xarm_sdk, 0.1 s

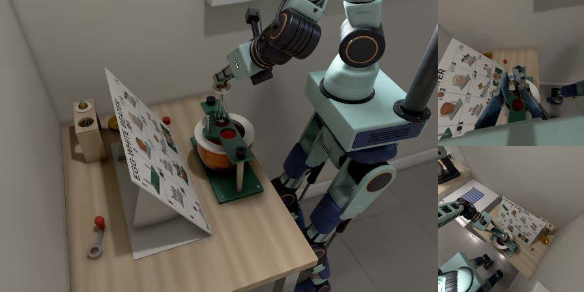R 389 7 290, 27 -68 -68, -93 -36 0, 13. Base. Camera 574 720 758, -17 -70 -69, -97 24 0
arm.set_servo_cartesian([389.2, 7.3, 290.1, -179.8, -47.3, -69.0])
arm.set_gripper_position(78)
base.move(0.0, 0.0, 0.0)

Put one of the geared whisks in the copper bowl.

arm.set_servo_cartesian([389.2, 7.3, 270.7, -179.9, -46.6, -68.9])
arm.set_gripper_position(0)
